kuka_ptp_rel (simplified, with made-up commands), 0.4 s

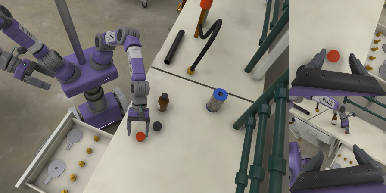R joints -4 -20 -9 106 28 67 82, 356 -189 1294, 49 66 -57, 87 -31 38, 94. L joints -4 42 11 66 -15 41 159, 675 68 1088, 52 -34 -78, -55 -84 -1, 74. Torso joints 208. Camera 990 -91 1983, -45 27 -85, 49 87 2

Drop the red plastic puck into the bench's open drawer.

L: PTP_REL {A1 1.20, A2 2.48, A3 -0.66, A4 -1.12, A5 0.51, A6 -0.98, A7 -0.74}
